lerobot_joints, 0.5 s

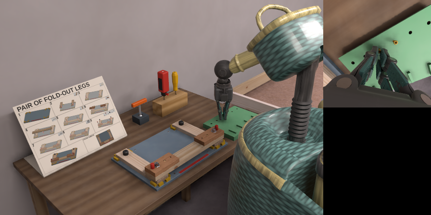R joints 135 45 31 108 114 61 74, 712 -332 48, 1 -1 -100, -56 -83 0, 8. Torso joints 504. Camera -418 644 862, 77 -44 -46, -52 -85 -5
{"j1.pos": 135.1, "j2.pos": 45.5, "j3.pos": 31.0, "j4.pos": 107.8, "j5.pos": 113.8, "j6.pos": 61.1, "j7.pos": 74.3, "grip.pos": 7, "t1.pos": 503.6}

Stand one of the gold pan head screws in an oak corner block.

{"j1.pos": 136.8, "j2.pos": 44.0, "j3.pos": 32.7, "j4.pos": 108.2, "j5.pos": 116.0, "j6.pos": 63.1, "j7.pos": 74.7, "grip.pos": 5, "t1.pos": 503.6}
